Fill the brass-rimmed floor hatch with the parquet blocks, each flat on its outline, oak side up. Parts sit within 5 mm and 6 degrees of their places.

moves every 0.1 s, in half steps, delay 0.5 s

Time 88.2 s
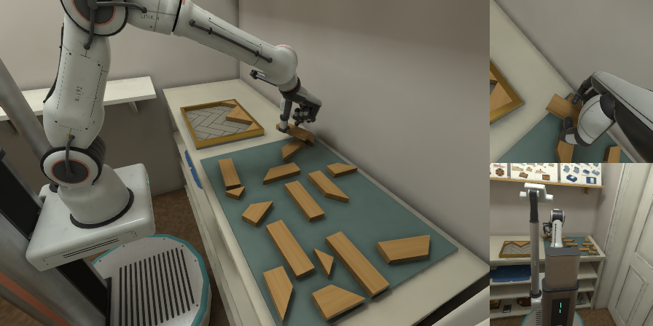C538 R537603443500600501571500571021t524537655i524595657m509564589r485561580l469559572e426502381

R394498559503478503500
R401498549503478503500
R414498537503482503500
R433504525501486503500
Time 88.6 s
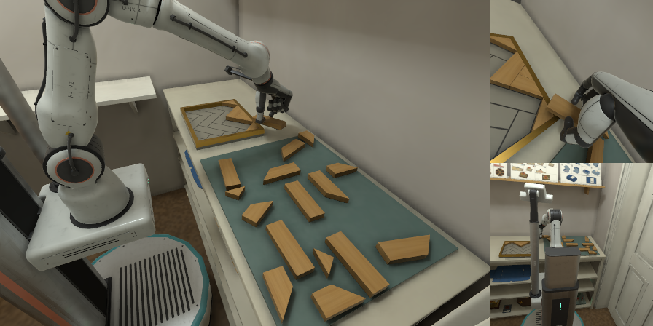C538 R515603461500600501557500582021t524537655i524595657m509564589r485561580l469559572e417499382

R454510515501490503500
R480514507
R494514499
R501510498
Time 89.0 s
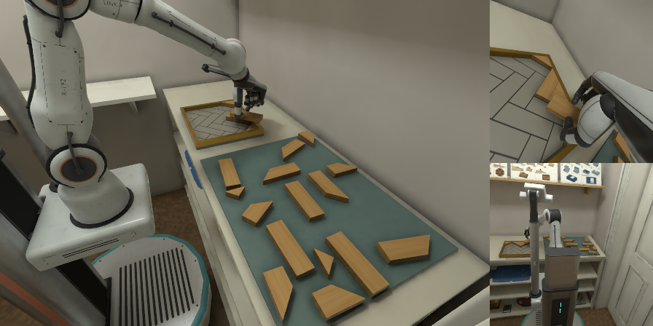C538 R494603472499600501544499590021t524537655i524595657m509564589r485561580l469559572e409497381

R501506498502500501500
hold
hold
hold
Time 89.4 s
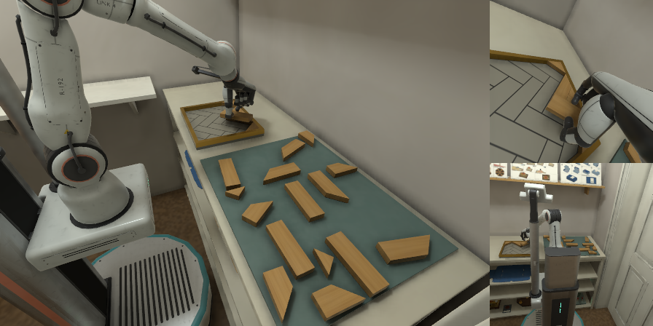C538 R487606474498600501540499592021t524537655i524595657m509564589r485561580l469559572e408497382

hold
hold
R500498496
hold
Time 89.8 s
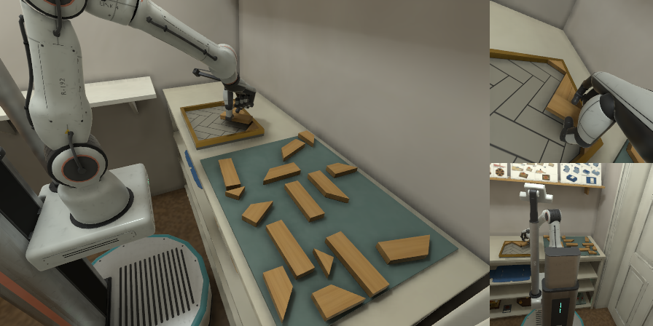C538 R488607474498600502540499592021t524537655i524595657m509564589r485561580l469559572e409497382

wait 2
R499498497500498500500
R499500497499498502500
R501504498501498503500
R501506498
R501510498
R499512497
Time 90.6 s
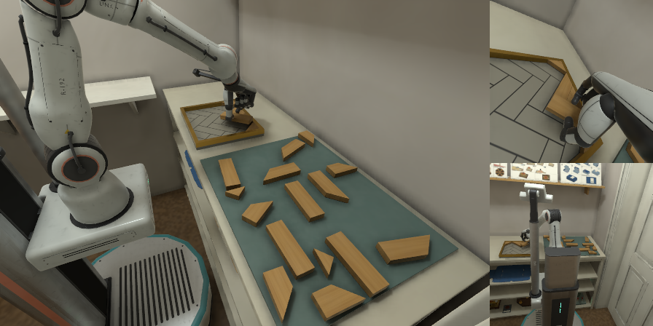C538 R488608474498600502540499592021t524537655i524595657m509564589r485561580l469559572e409497382

R499514497
R499514497
R501510498
R502504501
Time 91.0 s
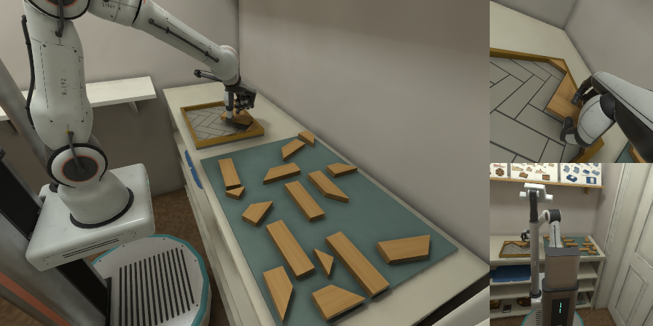C538 R488609474497600502539499592021t524537655i524595657m509564589r485561580l469559572e410497383

R502500501
hold
R501498498
hold
